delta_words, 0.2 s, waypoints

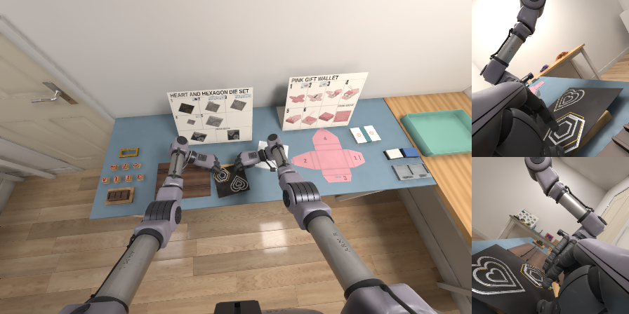R 12 796 286, -54 82 -16, -82 -56 -12, 6, tips 16 33 123, 22 64 126, 5 44 75, -11 40 66, -27 38 60. L -106 795 273, 40 91 -12, -90 41 13, 9, tips 15 -30 124, 22 -64 125, 5 -44 74, -11 -40 67, -27 -38 60. Base. Head -3 66. Camera 831, 0 91 41, 100 0 0

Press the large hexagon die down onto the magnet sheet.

R left 1 down 1 near 1 open 6t498493502i500500500m500500500r500500500 L right 1 down 1 near 1 open 1t500501500i500500500m500500500r500500500l500500500 B500500500 E499500
